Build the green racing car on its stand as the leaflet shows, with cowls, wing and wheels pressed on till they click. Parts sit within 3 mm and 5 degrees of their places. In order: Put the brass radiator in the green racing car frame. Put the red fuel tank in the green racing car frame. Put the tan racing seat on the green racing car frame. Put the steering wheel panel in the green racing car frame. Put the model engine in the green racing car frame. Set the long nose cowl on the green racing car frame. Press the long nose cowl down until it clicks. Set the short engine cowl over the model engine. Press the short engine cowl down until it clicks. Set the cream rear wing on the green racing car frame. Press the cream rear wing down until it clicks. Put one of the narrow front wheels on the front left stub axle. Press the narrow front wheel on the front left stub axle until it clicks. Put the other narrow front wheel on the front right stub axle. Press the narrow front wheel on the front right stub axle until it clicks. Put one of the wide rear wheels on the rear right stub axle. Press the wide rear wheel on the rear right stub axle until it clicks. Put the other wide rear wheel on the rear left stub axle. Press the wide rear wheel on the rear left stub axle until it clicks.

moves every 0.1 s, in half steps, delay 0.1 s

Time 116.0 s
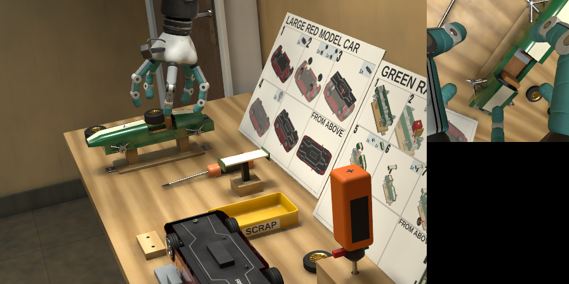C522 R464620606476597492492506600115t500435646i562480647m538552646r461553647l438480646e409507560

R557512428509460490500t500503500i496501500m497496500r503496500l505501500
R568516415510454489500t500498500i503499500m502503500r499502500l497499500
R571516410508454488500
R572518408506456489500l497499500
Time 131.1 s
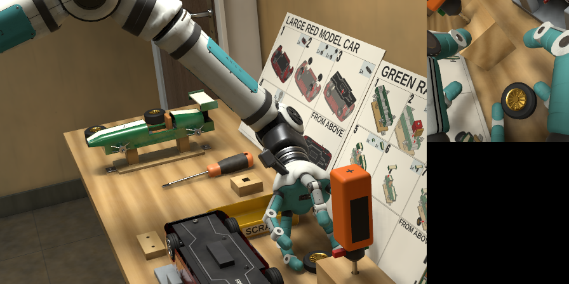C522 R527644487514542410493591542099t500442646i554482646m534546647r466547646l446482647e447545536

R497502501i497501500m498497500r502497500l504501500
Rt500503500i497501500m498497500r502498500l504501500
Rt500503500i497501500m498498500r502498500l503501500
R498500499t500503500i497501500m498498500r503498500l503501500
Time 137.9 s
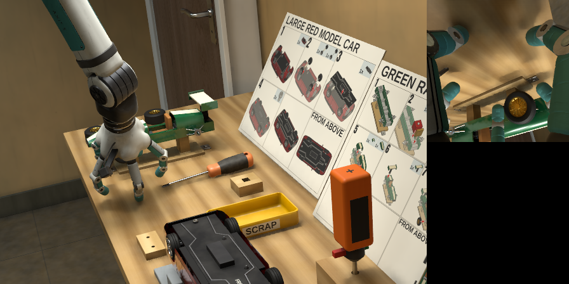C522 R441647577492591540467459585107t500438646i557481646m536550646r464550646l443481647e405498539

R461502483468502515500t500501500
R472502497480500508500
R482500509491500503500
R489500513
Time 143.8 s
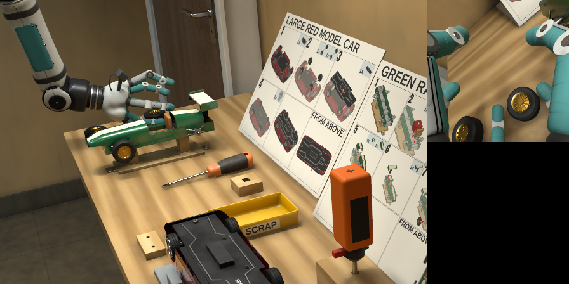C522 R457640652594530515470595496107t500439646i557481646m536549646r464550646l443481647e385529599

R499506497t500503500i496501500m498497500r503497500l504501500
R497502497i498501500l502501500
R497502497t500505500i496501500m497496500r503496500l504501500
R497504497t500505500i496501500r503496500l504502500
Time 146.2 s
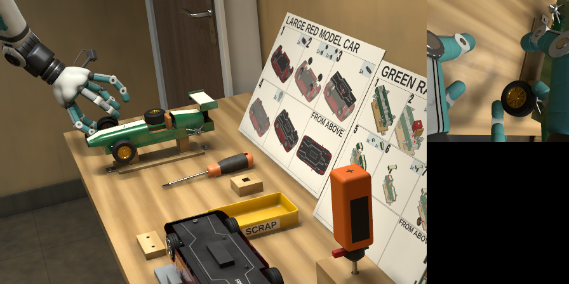C522 R425638642567574496492502400090t500447646i550484646m532544647r469543646l450484647e373509584

R499520491457466524500m498498500
R506524483474480515500
R506518483487490506500m497499500
R502506488
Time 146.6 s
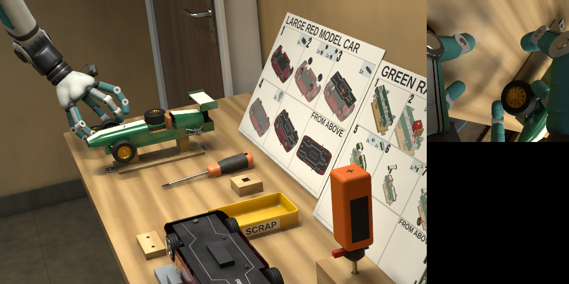C522 R424643639558581488515475404090t500447646i550484646m532542647r469542646l450484647e376511586

hold
R499498497
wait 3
Rr503500500
Rm497500500
R498498499
hold
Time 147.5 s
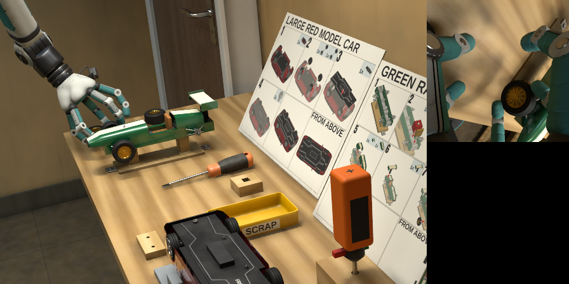C522 R424643639558581488516475405090t500447646i550484646m531543647r469543647l450484647e376511586

hold
R503500499494502498500r503500500
R503504497489506496500m496499500
R503506497487506496500
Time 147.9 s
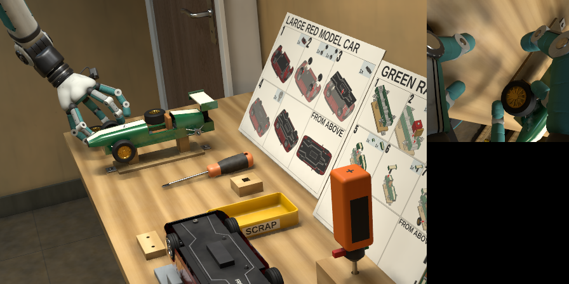C522 R425644639558580485514472405090t500447646i550484646m531543647r469543647l450484647e376512587

R503502497489506496500
R502500492492504498500m497500499
R504500487
R506498483
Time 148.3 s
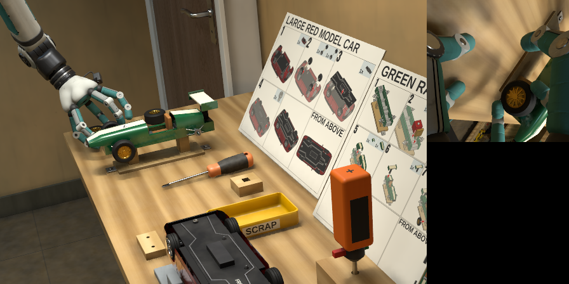C522 R425645638559577477510464407090t500447646i550484646m531543647r469543647l450484647e376515591

R504498482
R504498482
R503498484
hold
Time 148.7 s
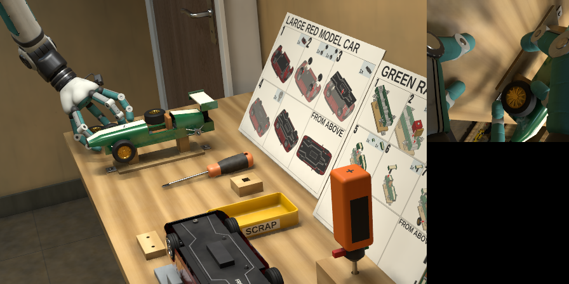C522 R427645634559577477510465407090t500447646i550484646m531543646r469543647l450484647e377514589

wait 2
R501498498t500497500i503499500m498503501r502503500l497499500
R500500500t500498500i502499500r502502500l498499500
R499500502t500495500i505499500m501506501r500505500l495498500
R499500502t500499500i501500500m500503500r500503500l499499500
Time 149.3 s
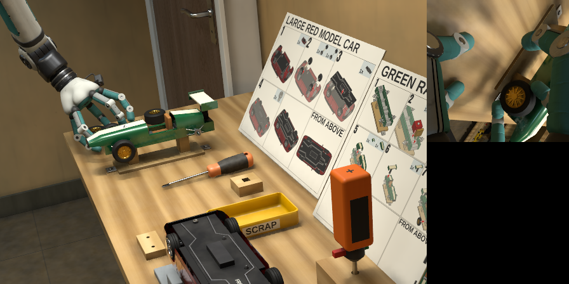C522 R427645634559577477510464407092t500445646i552483646m531544647r469543647l448483647e377514589

R499500502t500496500i504499500m502505500r498506500l496499500
R499500502t500496500i504498500m503506499r497507500l496499500
Rm504503500r496505500
R498498499m503500500r497501500
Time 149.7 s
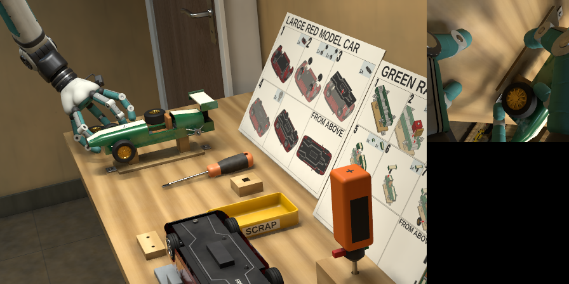C522 R427645635559577477510464407102t500441646i555482647m533549647r467549647l445482647e377515590

Ri501500500r498499500l497499500
Rr499498500l497498500
R499498502r500499500l496498500
R498498518502500501500
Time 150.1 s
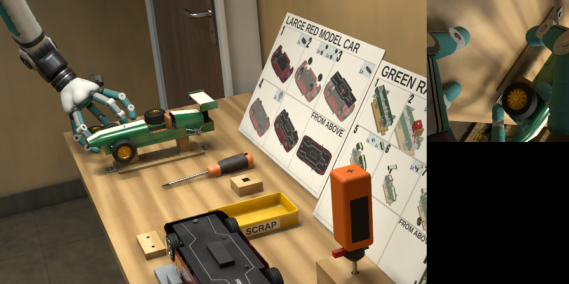C522 R427645635559577477510464407106t500440646i557481646m536550647r464550647l444482647e377515590

R500496534504498499500l496498500
R522490535509496497500
R546484527516494497500
R544484512515494499500l500499500
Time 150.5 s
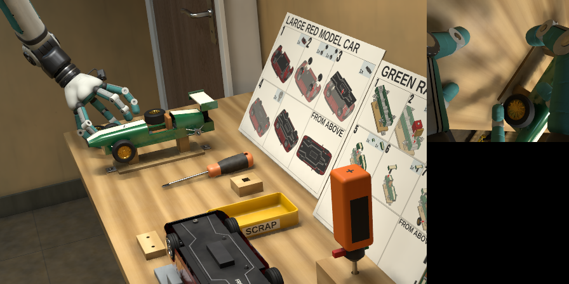C522 R430644642561577482512469406106t500440646i557481646m536550647r464550647l440481647e378516591

R530490497509496499500l502501500
R517494487504498499500
R508496482
R507498477
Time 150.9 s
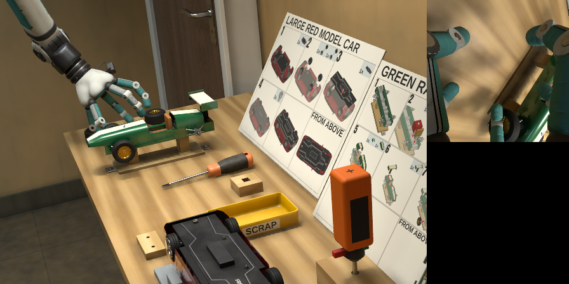C522 R436642642561578488514475404105t500440646i557481646m536549647r463546647l442481647e381514588

R509500473
R510502470r500508500
R512504468r501514500
R511506474r501519500
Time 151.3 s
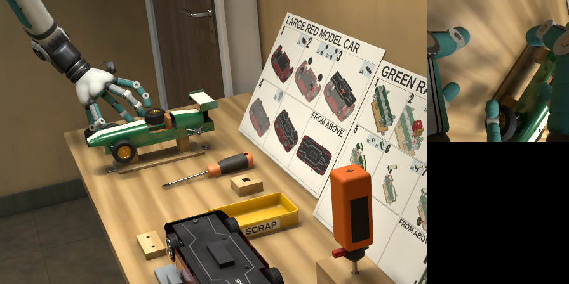C522 R436641640561579487512475404099t500440646i557481646m536549647r463535646l442481647e381512586

R508508482r501524500
R503508499r500527500
R496508518r499530500
R493504527r498528499
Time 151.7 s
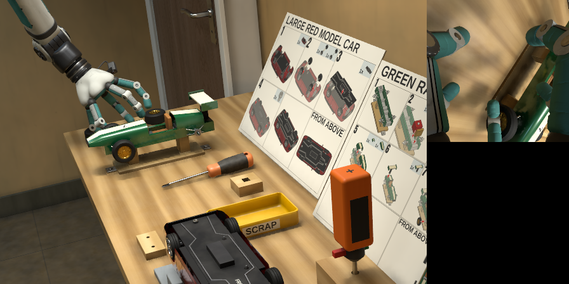C522 R436642641560579486511475404101t500440646i557481646m536549647r464541647l442481647e381512587

R489500528r499522498
R489496520
Rr499503499
Rr500489501
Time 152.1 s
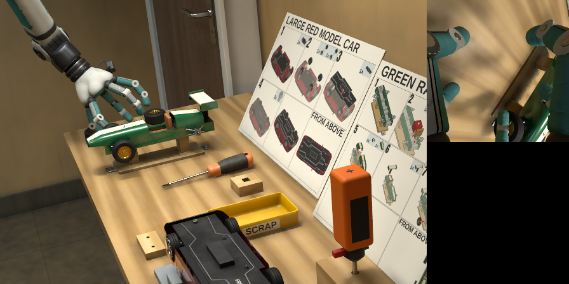C522 R435642646561578488513475404115t500440646i557481646m536549647r463565645l442481647e380515589

Rr501485501
Rr501487501
hold
R498488499501500498500t500495500i504499500m502503500r498500500l496499500
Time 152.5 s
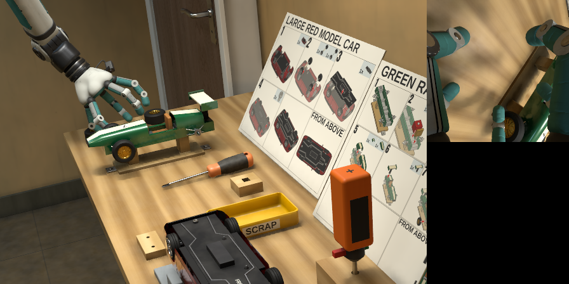C522 R435642646561578488514475404107t500440646i557481646m536549647r464551646l442481647e380515589

R493468502t500494500i505498500m503504500r498503500l495498500
R494458506506502496500
R498462512510506489500t500498500l498499500
R505474529516510482500
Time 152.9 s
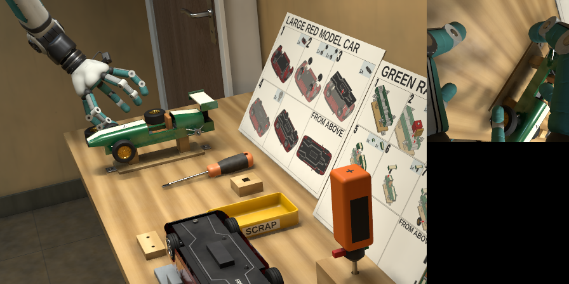C522 R434636647563577490512477403115t500434646i562480647m539553647r462553646l438480647e379512587

R514482559523514474500i501500500
R523488585531518468500
R529486606538520462500
R528486608539520458500
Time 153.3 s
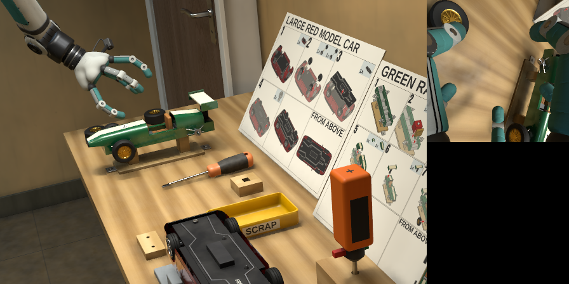C522 R438632663577564495497495400116t500434646i562480647m539553647r462553646l437479647e377518593

R524488596536518461500
R517496571531514468500
R512504542527508475500
R505506518518504483500
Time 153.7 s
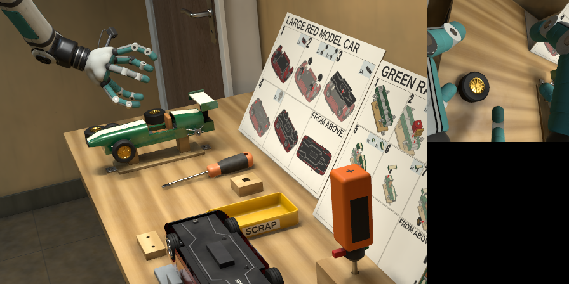C522 R443630682590543497486522404116t500434646i563480647m539553647r462553646l437479647e376536605

hold
R499498497501500496500
hold
R499500497
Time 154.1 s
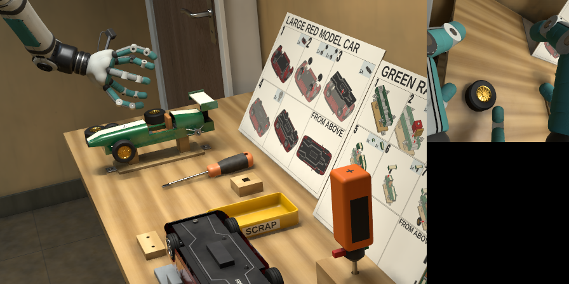C522 R444631683593538498486529405116t500434646i563480647m539553647r462553646l437479647e375540608

R509502490
R529508476
R535516469
R527526475
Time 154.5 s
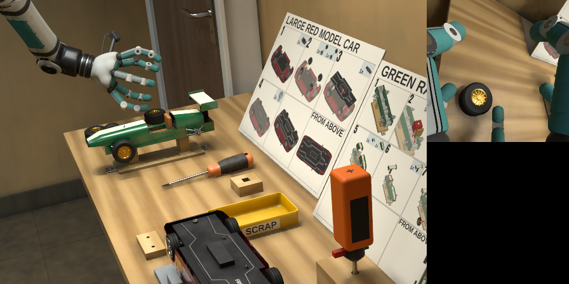C522 R448633680593537498486528405116t500434646i563480647m539553647r462553646l437479647e377540607

R516532484
R506536494
R499530497t500503500i498501500m498498500r501498500l502501500
R497516497i496501500r502496500l504501500
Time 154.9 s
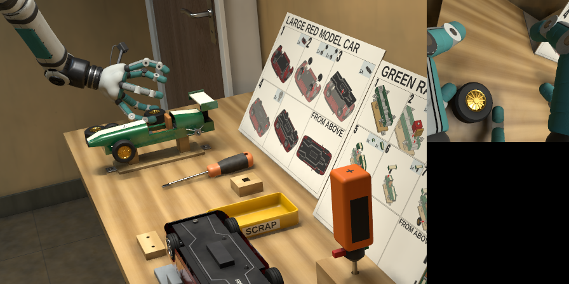C522 R451640678593537498486528405116t500434646i562480647m539553647r462553646l437479647e380543608

R497504497t500501500i499500500m500499500r501498500l501501500
R497500497t500503500i497501500m499498500r502497500l503501500
R497502497t500503500i495502500m497496500r503496500l505502500
R497502497t500503500
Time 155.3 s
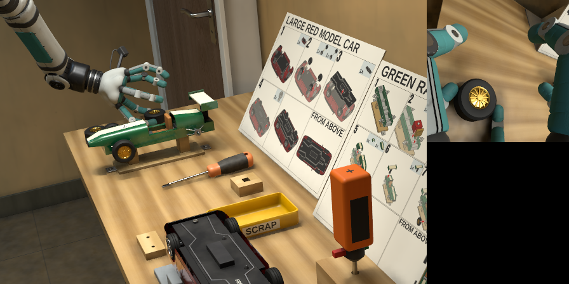C522 R451642678593537498486528405109t500437646i560481647m537551647r464550646l440481647e379545609

Rt500503500m497497500
R499498497t500501500i498501500m499499500r502498500
R499498497i498501500m499498500r502497500l503501500
Rt500502500i496501500m498497500r503496500l505502500
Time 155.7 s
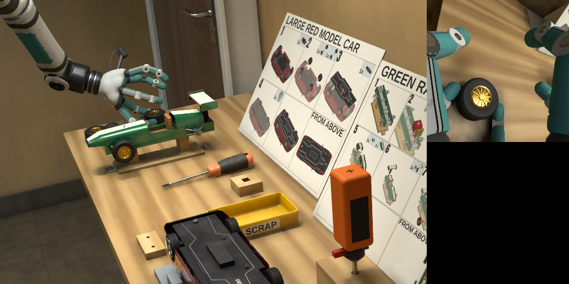C522 R451643678593537498486528405103t500440646i555482647m535548647r466548646l444481647e379546609

Rr502496500
Ri501499500m500500499r499500500l500501500
Rm501501500
R499488497r498500500
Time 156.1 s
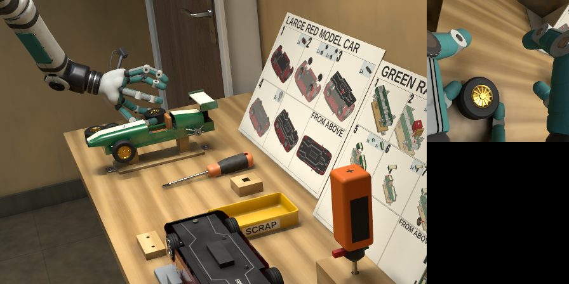C522 R450643678593537498486528405099t500442646i553483647m533546646r467547646l445481647e379546609

R499466497502500501500r498500500l499501500
R499454496510506501500
R502462492526516504500r499499500
R506480489542528507500
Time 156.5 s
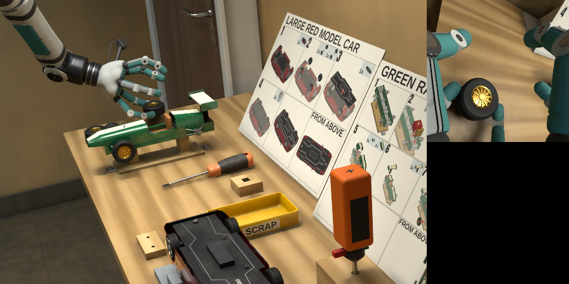C522 R451636678592538497483534407101t500442646i555482647m534547647r465548646l444482647e379541607

R506492487556538508500r500498500l501501500
R509498486565542508500
R509500484568544509500
R507500483568546511500l502502499
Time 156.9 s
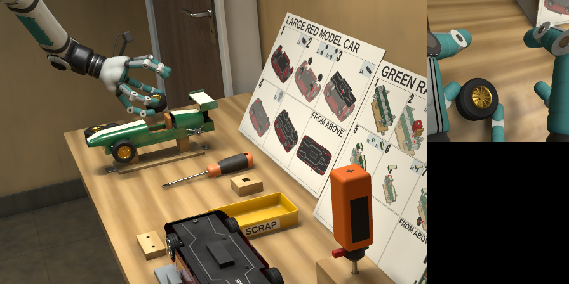C522 R452636675588547490457566439101t500442646i555482647m534547647r465548646l444482647e381539606

R507500483568546511500r501498500
R507500483566546509500r501497500
R507502483563550508500
R507502483561554507500
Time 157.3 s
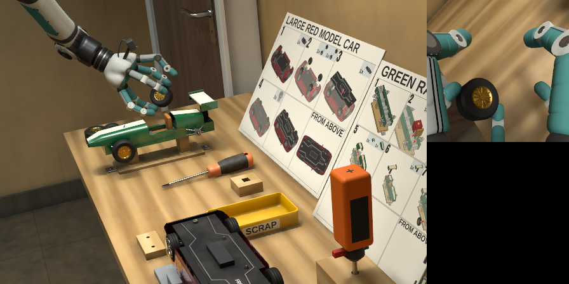C522 R454637672579560488440580496101t500442646i555482647m534547647r465548647l445482646e384535603

R509500484559556504500l501502500
R507500483558558504500r501497500l501502501
R507502483555560505500
R509502484553562505500
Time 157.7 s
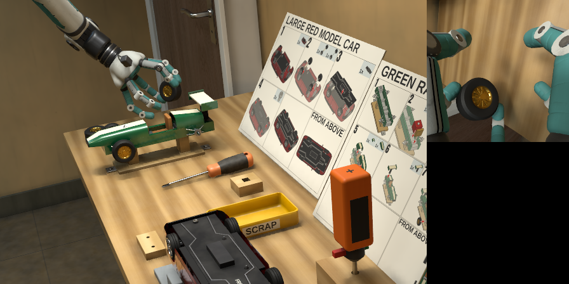C522 R456638669571569484449566555101t500442646i555482647m534547647r466547647l445482646e387533601

R509500484552562502500r500497500
R508500482548564501500
R507502483546568502500
R509502484544570501500
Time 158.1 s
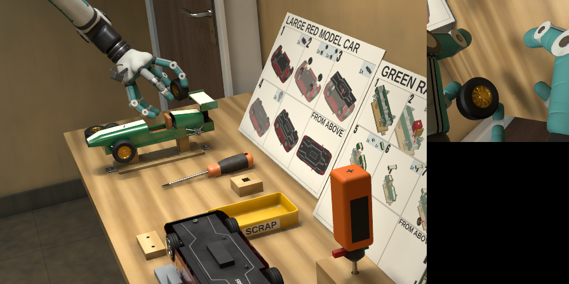C522 R457639665561577480485536592100t500442646i555482647m534547647r466547647l445482647e390532599

R509502484540570498500
R507502483537570495500
R507502483535572495500r499497500
R507502483533574494500
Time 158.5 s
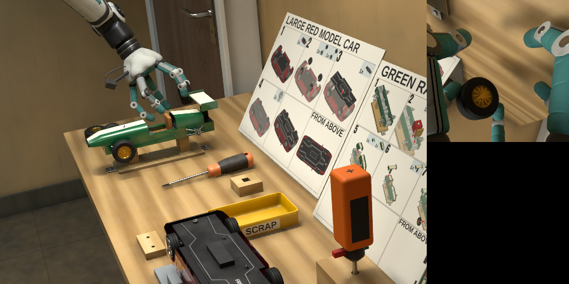C522 R459640662550583474537506593100t500442646i555482647m534547647r467547647l445482647e394533599

R509502484530576493500
R509502484527576494500l501502499
R509502484527576494500
R510502482526576492500
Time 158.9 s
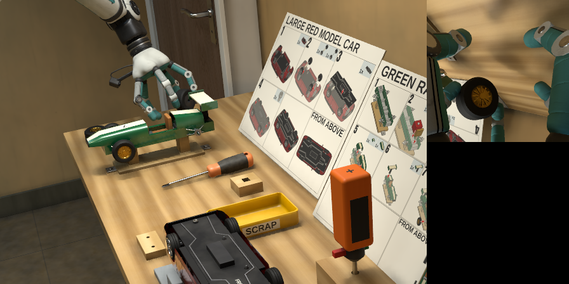C522 R461641659537588469582486556100t500442646i555482647m534547647r466547647l445482647e398536598

R508502482523572493500
R508504482521558494500
R507510477514536496500
R505514478507518498500
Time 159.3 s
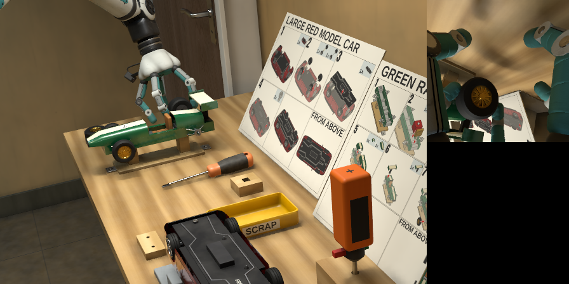C522 R463643655525591468597476508100t500442646i555482647m534547647r466547647l445482646e403537597

R502508486
Rl501502500
hold
Rl501503501
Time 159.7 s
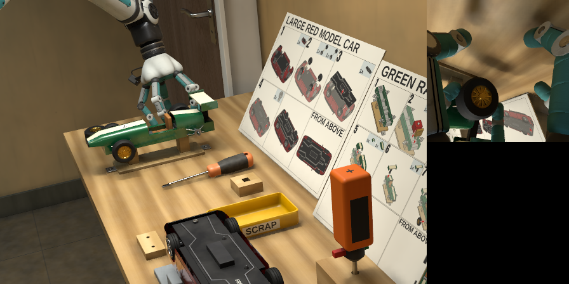C522 R464645653524592469597475503100t500442646i555482647m534547647r466547647l445482646e404537596

R501496496r499498500
R503496490500496500500
R503496484
R504496482
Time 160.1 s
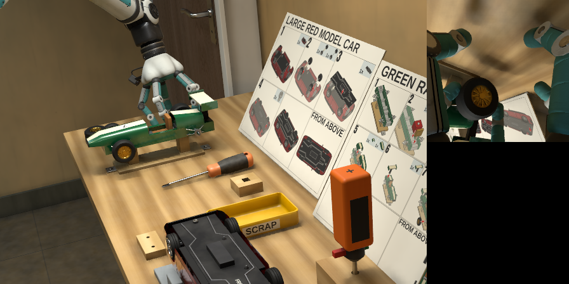C522 R464645652525592469597475505100t500442646i555482647m534547647r466547647l444482647e404536595

R504496480
R504496480
R503498484l502503499
hold
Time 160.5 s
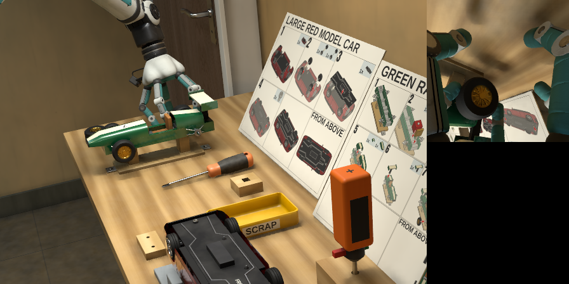C522 R465645649525592469597475505100t500442646i555482647m534547647r466547647l444482647e404533594

R499498496r499498499
hold
hold
R498498499t500497500i503499500m501502500r497500500l498502500
